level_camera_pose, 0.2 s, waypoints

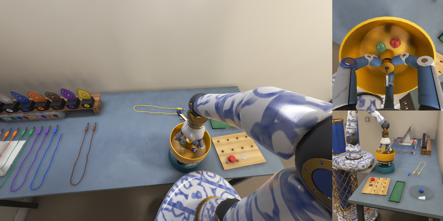R 106 578 276, 0 100 0, 100 0 10, 28, tips 0 -22 132, 21 6 132, -15 16 132. Base. Head 19 52. Camera 753, 0 79 61, 100 0 0
R526644319500600500600500510028t500500500i500500500m500500500 B500500500 E500500

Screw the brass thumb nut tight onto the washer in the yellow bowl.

R526645319500600500600500509035t500495500i505504500m494502500
